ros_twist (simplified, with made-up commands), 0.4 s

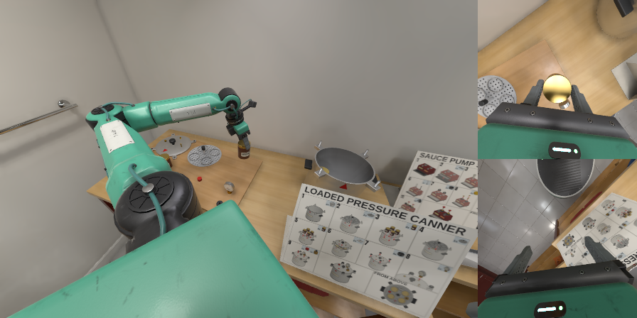R 397 -148 1146, 0 0 -100, 0 100 0, 110. L 433 549 1040, 30 -5 -95, -14 -99 0, 56. Base. Head 57 41. Camera 99 73 1454, 41 63 -66, 84 -54 0

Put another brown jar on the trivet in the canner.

right_twist: {linear: {x: 0.000, y: 0.000, z: 0.000}, angular: {x: 0.00, y: 0.00, z: 0.00}}
right_gripper: {position: 0.110}
left_twist: {linear: {x: 0.173, y: -0.142, z: 0.074}, angular: {x: 0.00, y: 0.00, z: 0.00}}
left_gripper: {position: 0.046}
cmd_vel: {linear: {x: 0.000, y: 0.000}, angular: {z: 0.000}}
head: {pan: 0.00, tilt: 0.00}
